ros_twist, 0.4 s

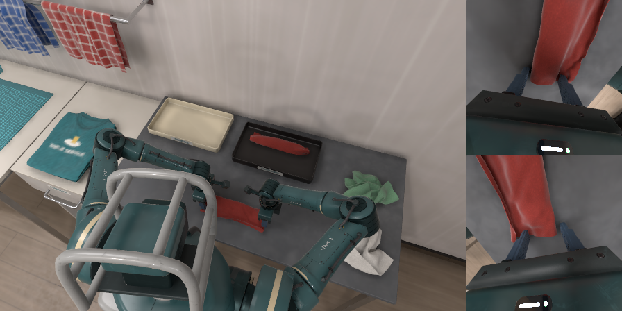R 406 -131 13, 0 -1 -100, 100 1 0, 62. L 398 114 14, 0 0 -100, -100 -2 0, 59. Base. Camera -62 -192 1122, 52 21 -83, 33 -94 -3

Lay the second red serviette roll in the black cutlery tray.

right_twist: {linear: {x: 0.001, y: 0.000, z: 0.000}, angular: {x: 0.00, y: 0.01, z: 0.00}}
right_gripper: {position: 0.056}
left_twist: {linear: {x: 0.000, y: 0.000, z: 0.000}, angular: {x: 0.00, y: 0.00, z: 0.00}}
left_gripper: {position: 0.055}
cmd_vel: {linear: {x: 0.000, y: 0.000}, angular: {z: 0.000}}
